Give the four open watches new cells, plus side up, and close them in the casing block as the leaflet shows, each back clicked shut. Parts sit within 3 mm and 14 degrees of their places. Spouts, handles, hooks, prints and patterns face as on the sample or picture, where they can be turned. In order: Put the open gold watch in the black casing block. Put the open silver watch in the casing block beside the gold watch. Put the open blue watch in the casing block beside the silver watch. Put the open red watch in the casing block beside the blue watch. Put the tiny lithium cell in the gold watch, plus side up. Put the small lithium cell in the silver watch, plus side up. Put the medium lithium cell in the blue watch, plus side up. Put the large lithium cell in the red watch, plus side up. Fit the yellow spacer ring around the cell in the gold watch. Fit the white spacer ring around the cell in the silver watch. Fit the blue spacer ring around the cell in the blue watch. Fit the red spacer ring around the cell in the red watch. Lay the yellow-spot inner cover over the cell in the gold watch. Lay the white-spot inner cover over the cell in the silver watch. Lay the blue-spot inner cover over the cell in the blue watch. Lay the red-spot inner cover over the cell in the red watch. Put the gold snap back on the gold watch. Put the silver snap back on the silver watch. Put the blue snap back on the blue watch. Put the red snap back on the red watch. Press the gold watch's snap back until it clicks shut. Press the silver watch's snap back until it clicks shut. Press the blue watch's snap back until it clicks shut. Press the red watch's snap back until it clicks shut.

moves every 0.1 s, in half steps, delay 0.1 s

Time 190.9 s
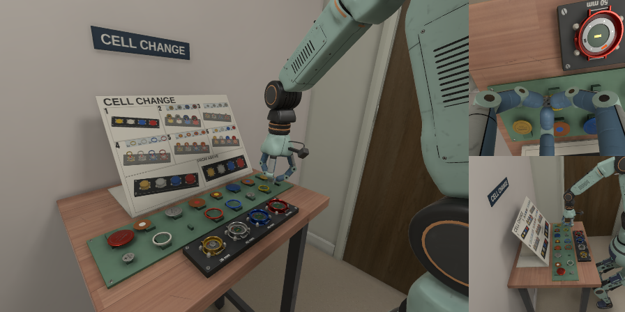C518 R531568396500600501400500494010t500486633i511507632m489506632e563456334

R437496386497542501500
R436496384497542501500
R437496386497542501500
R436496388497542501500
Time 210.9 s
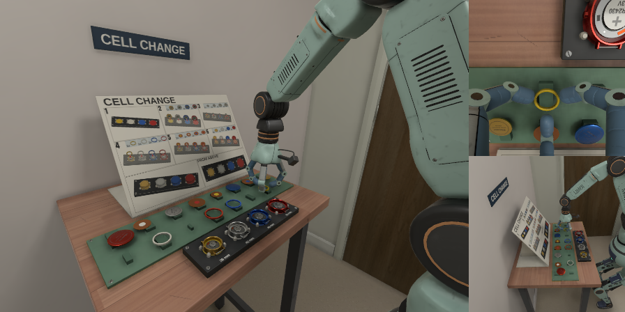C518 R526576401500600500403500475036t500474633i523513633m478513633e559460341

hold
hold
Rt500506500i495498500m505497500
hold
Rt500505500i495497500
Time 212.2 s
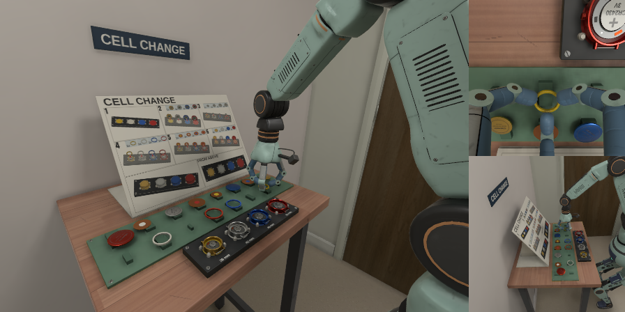C518 R526574401500600500403500475027t500478632i519511632m482511632e559459340

R471468446
R459478420
R450488403
R445494396
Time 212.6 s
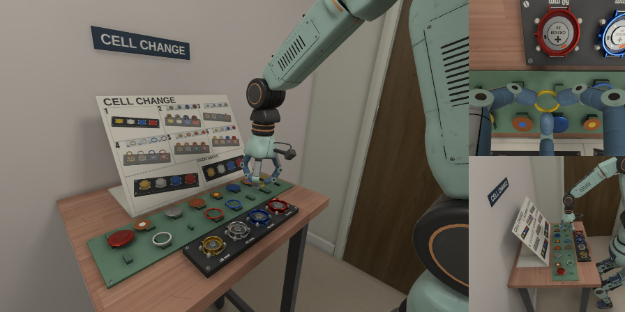C518 R519568388500600501403500475027t500478633i519511632m482510632e562456332

R446496391497500501500
R446496391
R446496391
R445496393
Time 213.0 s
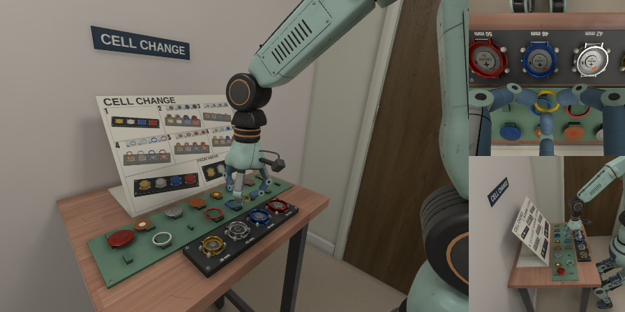C518 R507567365500600501403501475027t500478633i519511632m482510632e566454325

R445496393
R450504401
R458514417
R470524441
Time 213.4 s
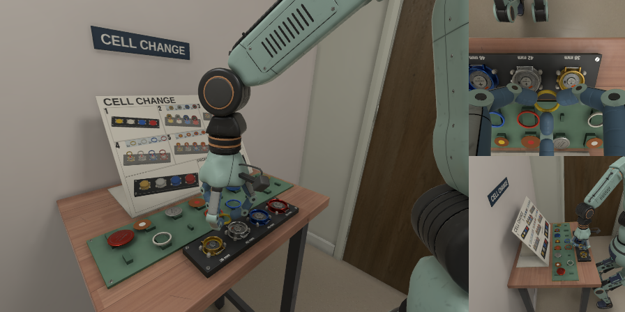C518 R496567343500600501403501475027t500478633i519511632m482510632e565454323

R483532467
R492526486
R496514495
hold
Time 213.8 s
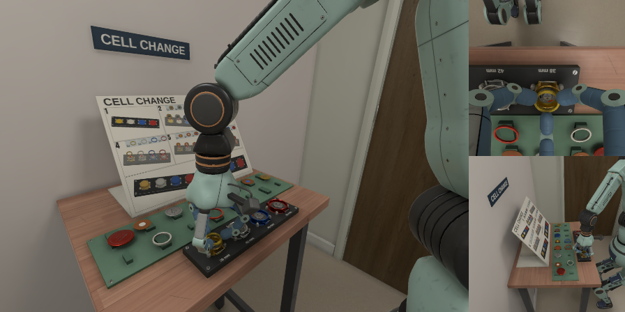C518 R493572336500600501403500475027t500478633i519511632m482510632e560455324

hold
hold
R502504501
R502508501
R500508500
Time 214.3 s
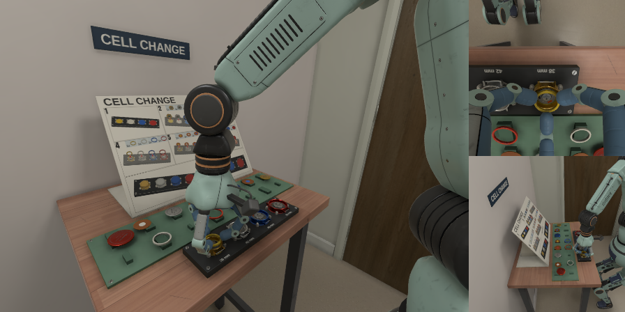C518 R493573336500600500403500475027t500478633i519511632m482510632e559455324

R497506501
Rt500502498i499498499
R500502500
hold
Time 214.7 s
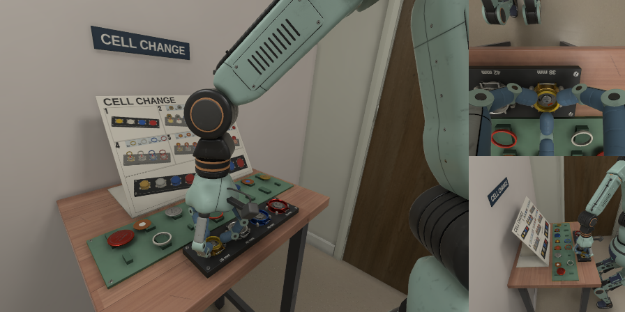C518 R493574336500600500403500475027t500478632i519511632m482510632e558455325

hold
Ri499499500m501499500
Rt500501500
Rt500499500i501501500m499501500
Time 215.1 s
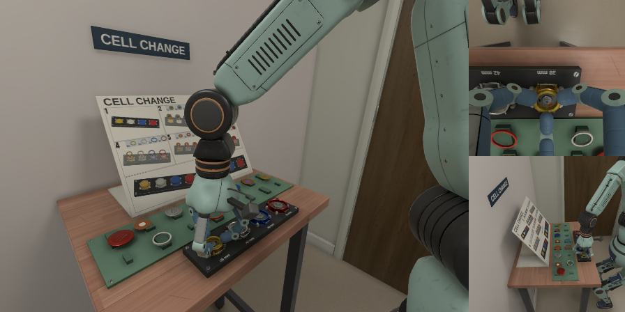C518 R493574336500600500403500475027t500478632i519511632m482510632e558455325

Rt500496500i503502500m497502500
Rt500494500i505503500m495503500
hold
hold
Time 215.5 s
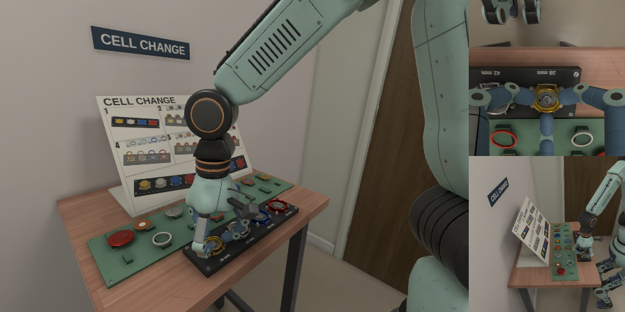C518 R493574336500600500403500475033t500475632i521512632m479512632e558455325

Rm498501500
R500498500m499501500
R497486501t500500501
R492476502
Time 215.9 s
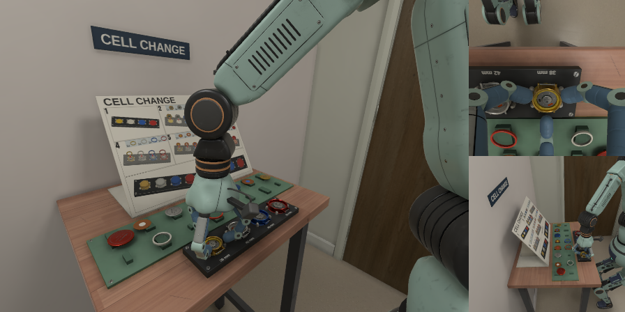C518 R493574336500600500403500475039t500472632i524513632m476514633e559455325

R471474506
R446478510
R424488515
R411496517
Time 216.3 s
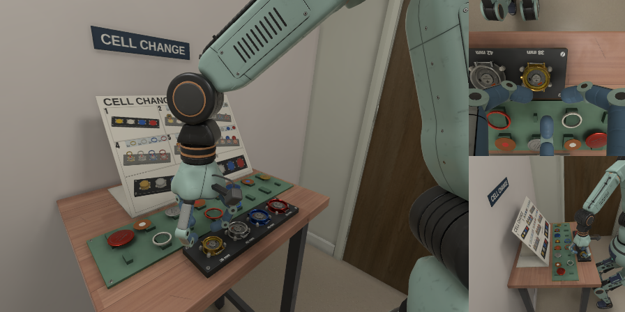C518 R484569338500600500403500475039t500472633i524513632m476514633e556456325

R418510517
R432524513
R458530508
R479530504
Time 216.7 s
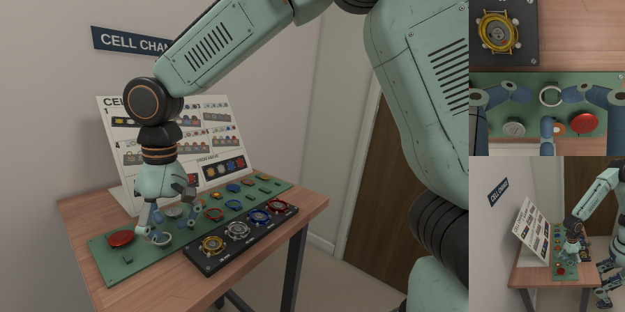C518 R468572341501600500403501475039t500472633i524513632m476514633e542462328

R495518501
hold
hold
hold
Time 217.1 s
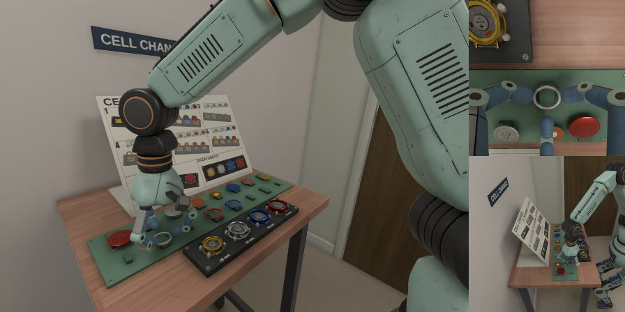C518 R466575342500600500403500475039t500472633i524513632m476514633e538464329

R500506500
R500510500
R500510500
R500508500
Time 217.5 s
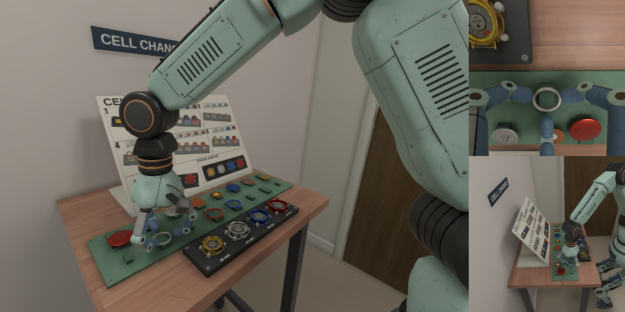C518 R466576342500600500403500475039t500472633i524513632m476514633e538465329

hold
R500502500
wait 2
Rt500505500i496498500m504498500
hold
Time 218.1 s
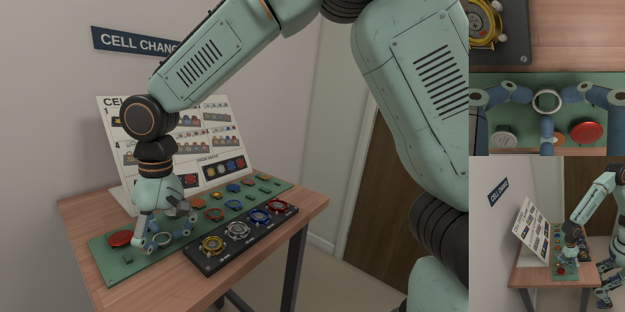C518 R466577342500600500403500475039t500472633i524513632m476514633e537465329

Rt500505500i496498500m504498500
Rt500503500i496498500m504497500
Rt500500499i498499499m502499499
Ri498499498m502499498
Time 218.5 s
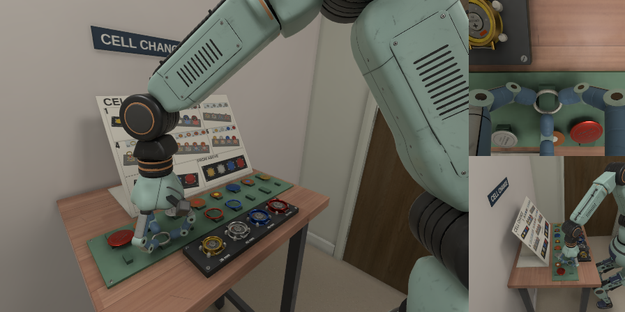C518 R466577342500600500403500475031t500477633i521512633m479512633e537465329

hold
R500496500i498499499
R502488501i499499500m501499500
R509472501
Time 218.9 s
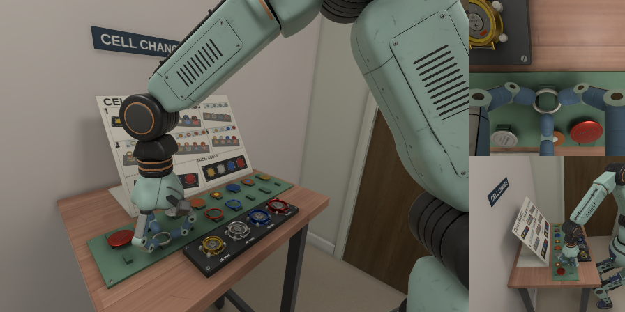C518 R466577342500600500403500475031t500476632i520512632m480511632e537465329

R521460503t500502499i498498499m502499499
R552464510m502499499
R586474516
R609484520
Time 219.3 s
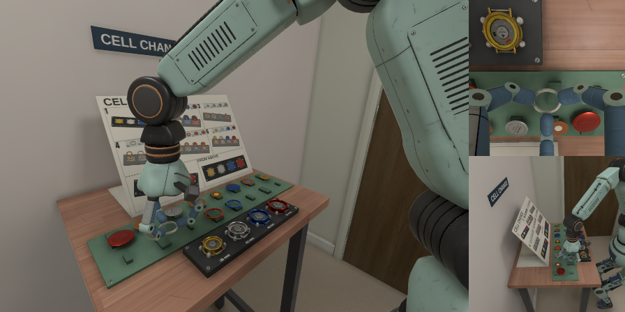C518 R472570343500600500403500475031t500476632i520511632m480511632e545461328

R618492521
R612502519
R592510517
R560522512
